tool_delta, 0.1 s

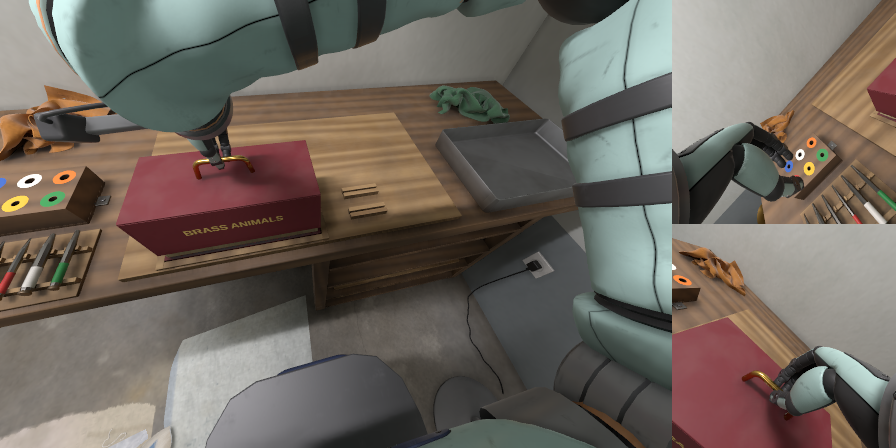R -155 234 256, -7 100 2, -23 -4 97, 3, tips 13 34 104, 18 50 104, 4 50 107. L -482 154 161, 0 100 0, 23 0 -97, 23, tips 12 -22 105, 18 -57 106, 3 -57 106. Base. Camera 397, 5 84 54, 100 -6 0

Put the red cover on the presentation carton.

R500499505498500500497t501509496i499495498m500496498 L500500500500500500501t500500500i500500500m500500500 B500500500
